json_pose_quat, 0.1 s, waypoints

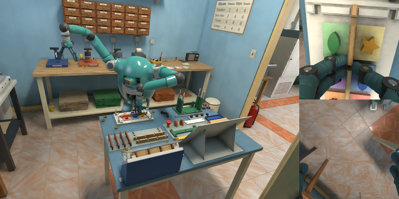R 373 -481 407, 0 0 -100, 0 100 0, 126, tips 0 -75 146, 12 74 147, -12 74 147. L 405 149 46, -4 -5 -100, 80 60 -6, 4, tips 0 11 145, 12 -10 147, -12 -10 147. Base. Camera 1600 472 805, -88 -17 -45, -24 97 9
{"right": {"position": [0.373, -0.481, 0.407], "rotation": [0.000, 0.000, 1.000, 0.001], "gripper": 0.126, "thumb": [0.000, -0.075, 0.146], "index": [0.012, 0.074, 0.147], "middle": [-0.012, 0.074, 0.147]}, "left": {"position": [0.405, 0.149, 0.046], "rotation": [0.007, -0.448, -0.893, 0.032], "gripper": 0.004, "thumb": [0.000, 0.011, 0.145], "index": [0.012, -0.010, 0.147], "middle": [-0.012, -0.010, 0.147]}, "base": [0.000, 0.000, 0.000]}

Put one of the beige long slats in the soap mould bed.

{"right": {"position": [0.373, -0.481, 0.408], "rotation": [0.000, 0.000, 1.000, 0.000]}, "left": {"position": [0.405, 0.149, 0.045], "rotation": [0.008, -0.448, -0.893, 0.032], "gripper": 0.015, "thumb": [0.000, 0.016, 0.145], "index": [0.012, -0.015, 0.147], "middle": [-0.012, -0.015, 0.147]}, "base": [0.000, 0.000, 0.001]}
